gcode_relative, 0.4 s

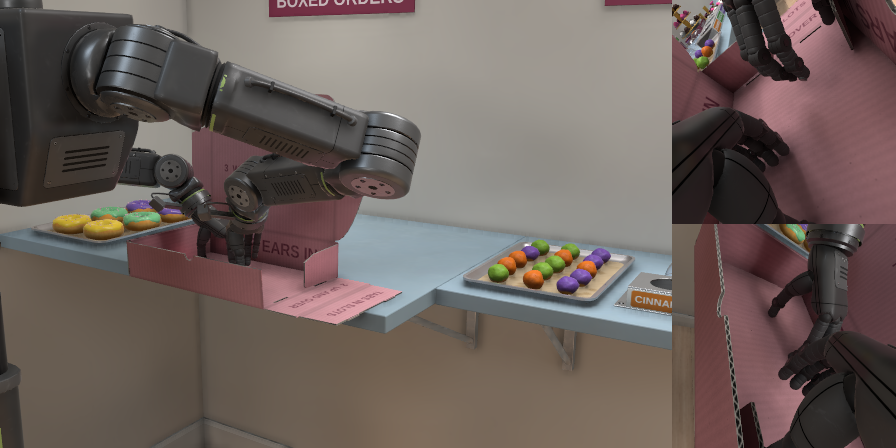R 401 -58 893, 4 5 -100, 66 75 6, 62, tips 13 1 104, 18 76 106, 3 76 105, -10 76 102, -23 78 91. L 471 47 865, 1 -1 -100, -23 97 -1, 58, tips 12 -4 104, 18 -76 105, 4 -75 105, -10 -76 102, -23 -77 91. Base. Camera -575 -910 1262, 81 54 -22, 55 -83 0

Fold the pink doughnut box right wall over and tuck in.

T1 G91 G1 X18.2 Y-65.4 Z46.5 A-0.2 B-0.3 C7.4 S60.6
T1 M100 (thumb) -0.1 1.7 0.8
T2 G91 G1 X0.0 Y0.0 Z0.0 A0.0 B0.0 C0.0 S43.7
T2 M100 (thumb) 0.4 1.0 0.1
